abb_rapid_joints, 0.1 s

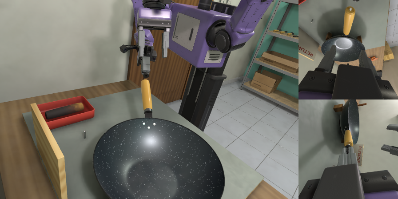R joints 123 -4 52 103 -37 27 -122, 439 243 183, 30 90 -33, 6 33 94, 4. L joints 163 33 22 105 -30 -100 -46, 476 344 285, 4 40 -92, -95 30 8, 60. Torso joints 664. Base. Camera 758 858 463, -44 -75 -50, -90 41 16
T_ROB_R: MoveAbsJ [122.7,-4.2,52.2,102.8,-36.8,27.4,-121.8], vmax, fine, tool0;
T_ROB_R: g_MoveTo 4.3;
T_ROB_L: MoveAbsJ [163.3,33.2,21.5,105.4,-29.7,-99.7,-45.8], vmax, fine, tool0;
T_ROB_L: g_MoveTo 59.7;
Set_torso [663.6];
Set_base [0.0,0.0,0.0];

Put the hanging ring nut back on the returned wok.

T_ROB_R: MoveAbsJ [119.3,-4.1,53.4,97.6,-44.2,21.3,-122.1], vmax, fine, tool0;
T_ROB_R: g_MoveTo 0.0;
T_ROB_L: MoveAbsJ [163.5,32.9,21.5,104.9,-29.0,-100.3,-45.9], vmax, fine, tool0;
Set_base [0.2,0.0,0.0];
